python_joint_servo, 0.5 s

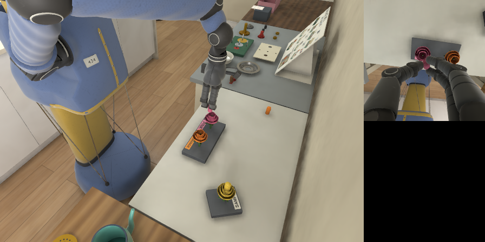R joints 132 20 -119 103 -69 35 -103, 728 -40 167, -1 0 -100, 6 -100 0, 4, tips 0 -13 176, 15 13 178, -15 14 178. Torso joints 529. Base. Camera 939 -704 749, -32 63 -70, 89 46 0
arm.servo_j([2.297, 0.349, -2.074, 1.805, -1.199, 0.606, -1.803])
arm.gripper.move(0.004)
arm.move_thumb(0.000, -0.013, 0.176)
arm.move_index(0.015, 0.013, 0.178)
arm.move_middle(-0.015, 0.014, 0.178)
torso.move(0.529)
base.move(0.000, 0.000, 0.000)

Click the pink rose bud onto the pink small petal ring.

arm.servo_j([2.274, 0.330, -2.074, 1.789, -1.190, 0.591, -1.796])
arm.gripper.move(0.000)
arm.move_thumb(0.000, -0.004, 0.172)
arm.move_index(0.015, 0.007, 0.176)
arm.move_middle(-0.015, 0.007, 0.176)
